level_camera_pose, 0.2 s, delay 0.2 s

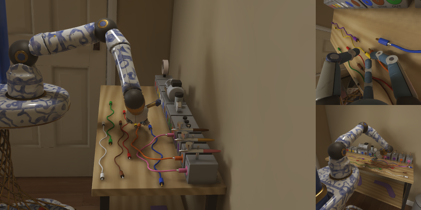R -41 614 1453, 6 64 77, -8 77 -63, 23, tips 0 -32 147, 11 7 146, -12 7 147. Base. Camera 660, 2 35 94, 100 -6 0
R490654613506564577492577437023t500500500i500500500m500500500 B500500500

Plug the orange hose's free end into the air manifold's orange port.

R491658615511564576488577437023
